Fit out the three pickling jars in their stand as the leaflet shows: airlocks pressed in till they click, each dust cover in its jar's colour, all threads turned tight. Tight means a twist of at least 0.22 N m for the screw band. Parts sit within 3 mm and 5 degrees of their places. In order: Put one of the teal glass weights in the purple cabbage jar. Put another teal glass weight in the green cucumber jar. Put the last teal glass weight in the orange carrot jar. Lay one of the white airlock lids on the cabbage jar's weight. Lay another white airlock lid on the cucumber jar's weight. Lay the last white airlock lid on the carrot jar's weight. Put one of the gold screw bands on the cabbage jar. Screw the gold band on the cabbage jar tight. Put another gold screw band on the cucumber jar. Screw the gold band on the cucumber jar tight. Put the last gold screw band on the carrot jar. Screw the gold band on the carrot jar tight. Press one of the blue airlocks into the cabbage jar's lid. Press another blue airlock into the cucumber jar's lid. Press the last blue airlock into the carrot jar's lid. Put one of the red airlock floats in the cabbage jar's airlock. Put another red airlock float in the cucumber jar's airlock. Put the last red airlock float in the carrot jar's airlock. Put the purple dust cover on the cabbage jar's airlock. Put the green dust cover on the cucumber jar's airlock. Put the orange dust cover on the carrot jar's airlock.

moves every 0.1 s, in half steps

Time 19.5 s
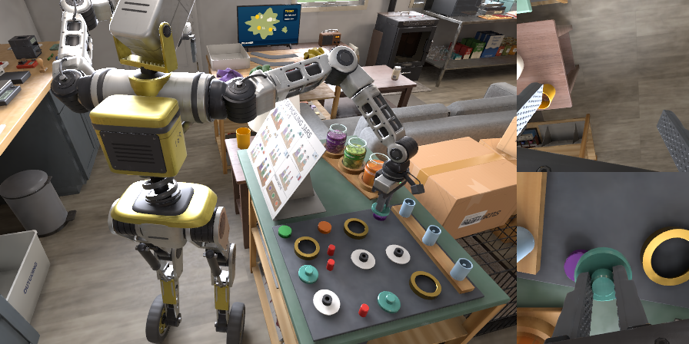C538 R600669420501600500422501437021e558572462 L426596545500600500401500511110e365548506

R469442598
R468446603
R470450604
R473454608
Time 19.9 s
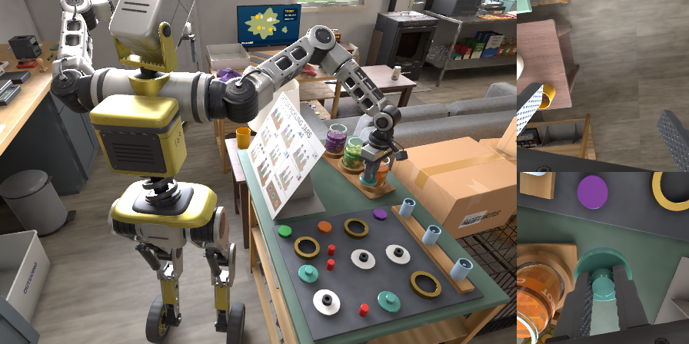C538 R593656445501600500422500437021e544563478 L426597545500600500401500511110e365548506

R475458609
R476462611
R478466613
R481470614
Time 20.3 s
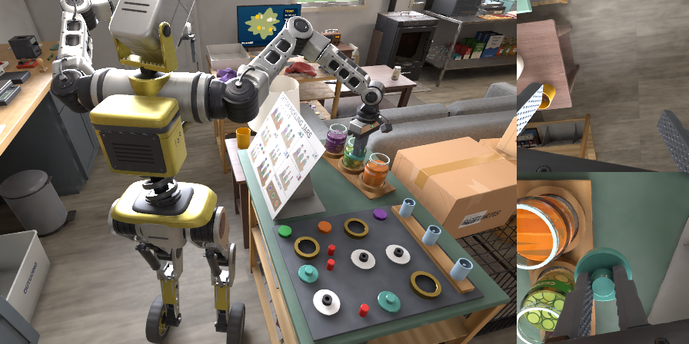C538 R588648469500600500422500437021e529559490 L426597545500600500401500511110e365548506

R483472616
R483476618
R485482617
R490486619
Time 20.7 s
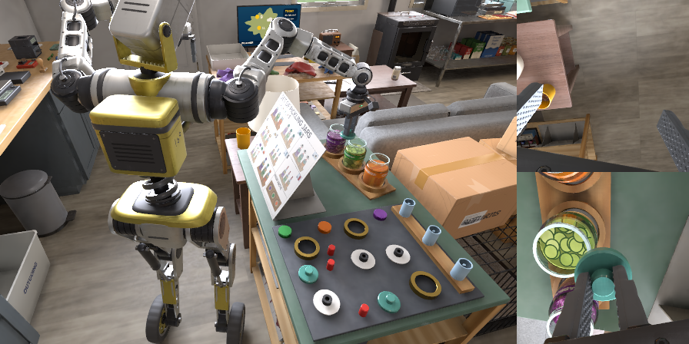C538 R585643494500600500422500437021e518561496 L426597545500600500401500511110e365548506

R492490618
R494496611
R496502599
R498508572
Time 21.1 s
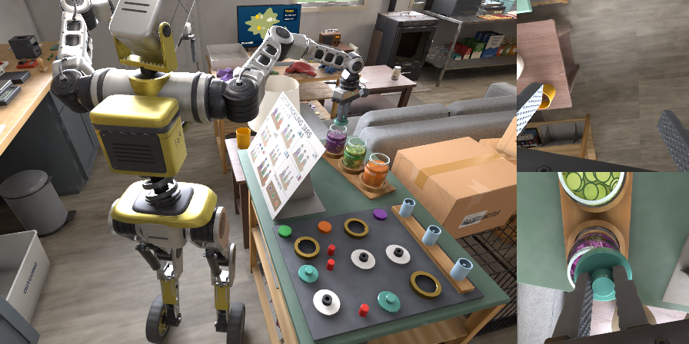C538 R584643517500600499422500437021e517567499 L426597545500600500401500511110e365548506

R501510545
R502506522
hold
hold
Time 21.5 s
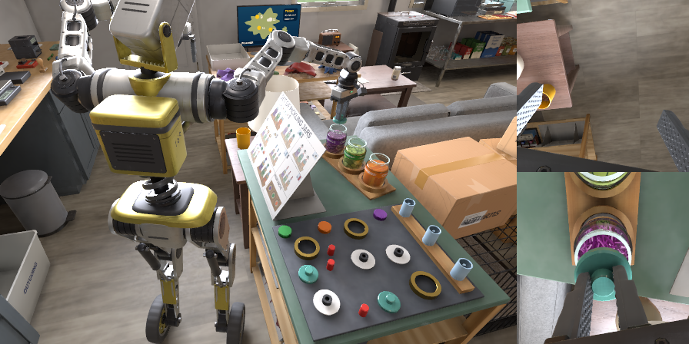C538 R584644521500600500422500437021e518570499 L426597545500600500401500511110e365548506

hold
hold
R500518500
R500536500
R500542498
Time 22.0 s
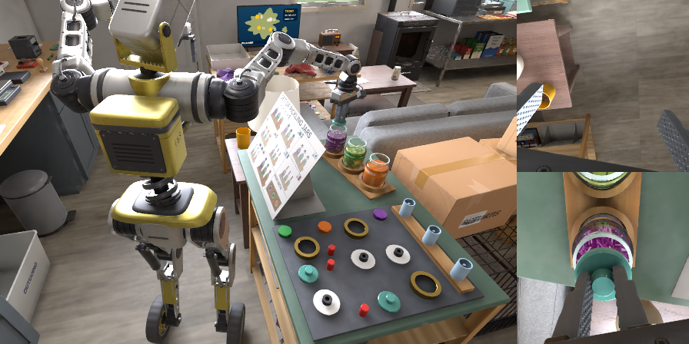C538 R584647521500600500422500437021e518573499 L426597545500600500401500511110e365548506

R500538500
R500534500
R500532500
R500530500
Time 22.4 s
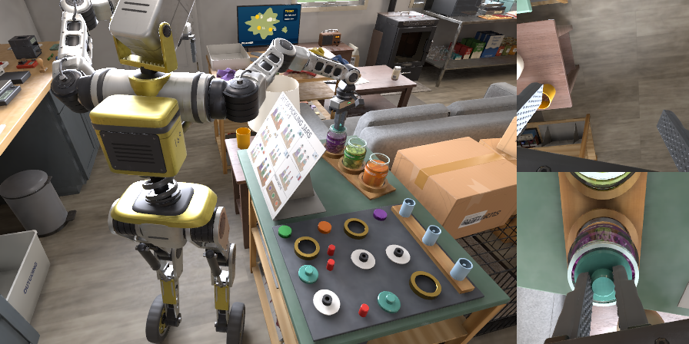C538 R584655521500600500422500437021e519577499 L426597545500600500401500511110e365548506

R500528500
R500516500
hold
R500500500
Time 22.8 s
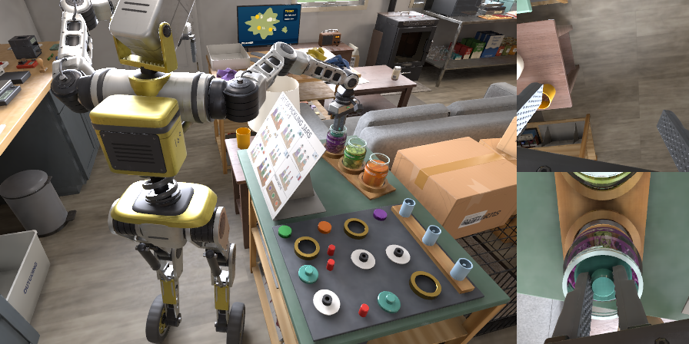C538 R584659521500600500422500437021e520579499 L426597545500600500401500511110e365548506

hold
R500500500500500500510
R500500500500500500507
hold
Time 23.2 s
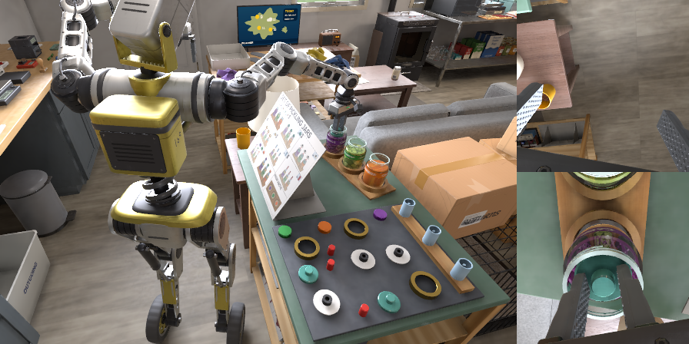C538 R584659521500600500422500437028e520579499 L426597545500600500401500511110e365548506

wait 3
R500490500
R500480500
R500472500
R499470496
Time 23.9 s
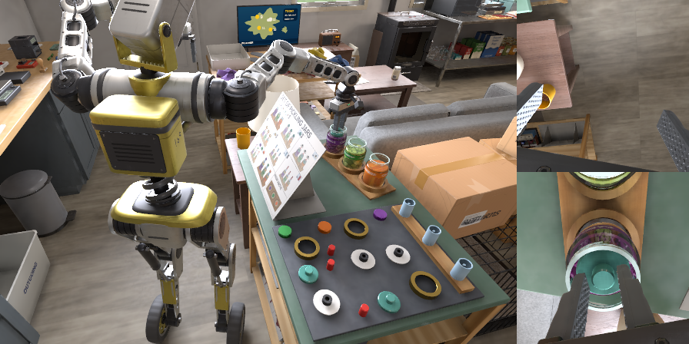C538 R584656521500600500422500437028e519577499 L426597545500600500401500511110e365548506

R501472484
R501476465
R503478434e493458495
R505480405
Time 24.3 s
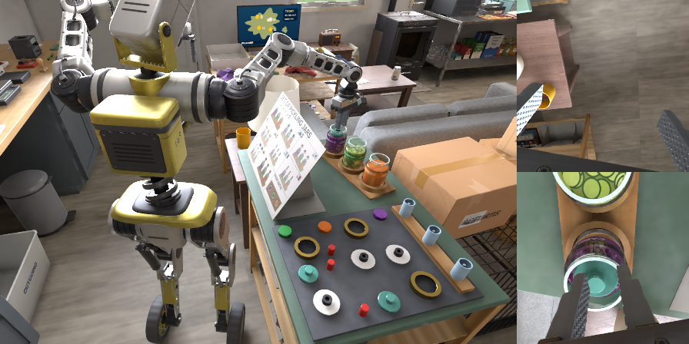C538 R584651516500600500422500437028e518571499 L426597545500600500401500511110e365548506

R505486387
R506490380500500500503
R506494378
R506496378498500500503
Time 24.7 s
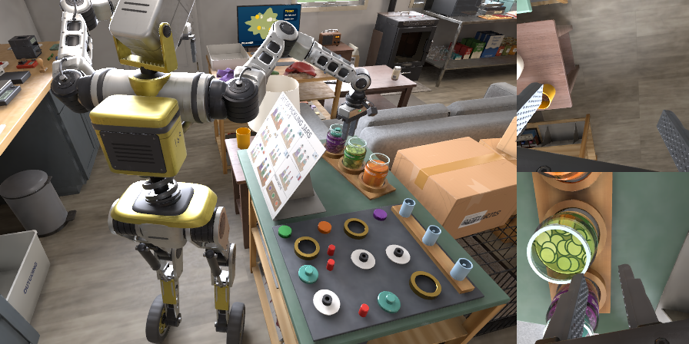C538 R585648488500600501422501437031e520563496 L426597545500600500401500511110e365548506

R506500378
R504504379
R503506377
R503508377e555484458
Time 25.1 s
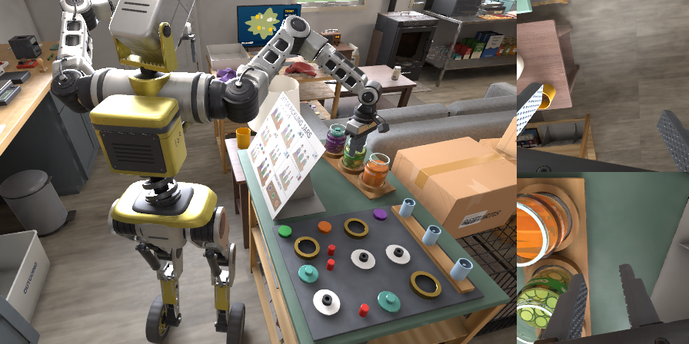C538 R586648462500600500422500437032e529559490 L426597545500600500401500511110e365548506

R506508378
R506510378500500500504
R504514379
R504516379
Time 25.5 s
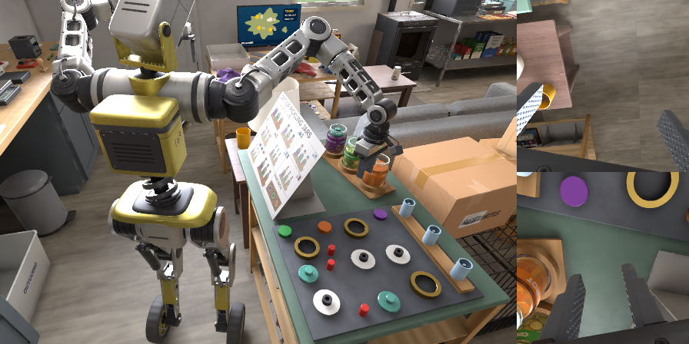C538 R587650436500600501422500437036e542558478 L426597545500600500401500511110e365548506

R504516379
R504518381
R504520381
R504522381
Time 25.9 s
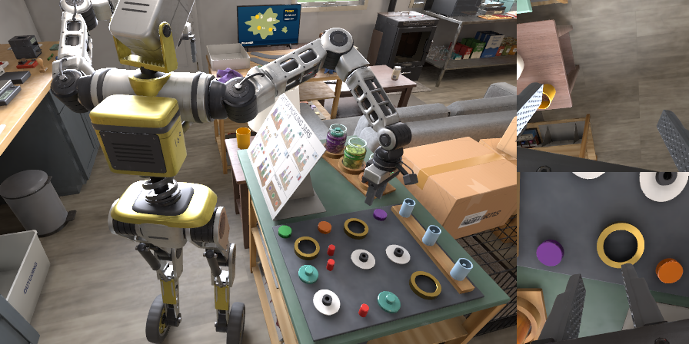C538 R587654410500600501422500437036e555562462 L426597545500600500401500511110e365548506

R502524379
R502524379
R504526381
R504528383
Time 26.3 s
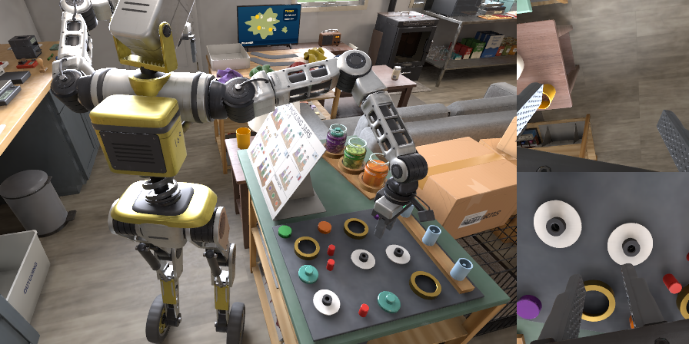C538 R588660384500600501422500437036e563571443 L426597545500600500401500511110e365548506

R503532383
R501534384
R502534389
R503532403
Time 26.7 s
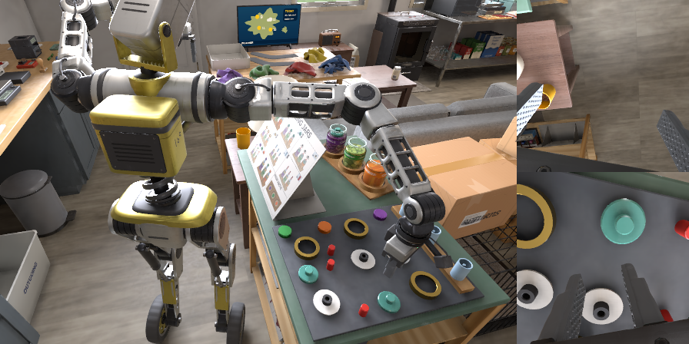C538 R588667360500600501422500437036e565584421 L426596545500600500401500511110e365548506

R502526430
R501520455
R502510479498500498500
hold
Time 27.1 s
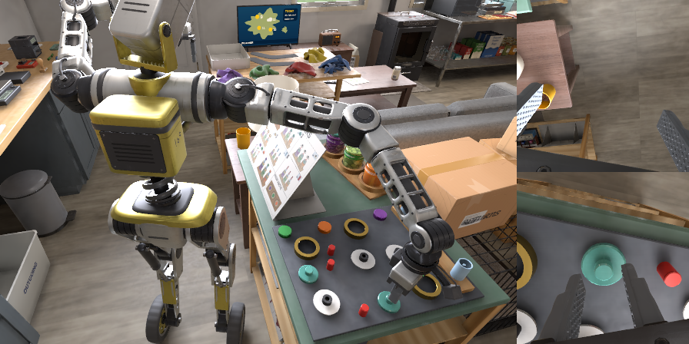C538 R588671349500600501422500437036e562590411 L426596545500600500401500511110e365548506

hold
hold
R497516507
R494532509
